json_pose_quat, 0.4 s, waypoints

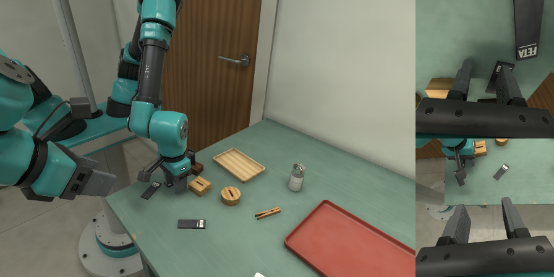R 665 -214 1032, -6 70 -71, 100 10 1, 50. L 572 8 816, -1 0 -100, -100 7 1, 39. Camera 1034 -293 1313, -62 58 -53, 68 73 0
{"right": {"position": [0.665, -0.214, 1.032], "rotation": [0.280, -0.620, -0.686, -0.257], "gripper": 0.050}, "left": {"position": [0.572, 0.008, 0.816], "rotation": [0.001, 0.683, -0.730, -0.004], "gripper": 0.039}}

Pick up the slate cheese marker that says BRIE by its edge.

{"right": {"position": [0.665, -0.215, 1.032]}, "left": {"position": [0.572, 0.008, 0.818], "rotation": [-0.002, 0.684, -0.729, -0.004]}}
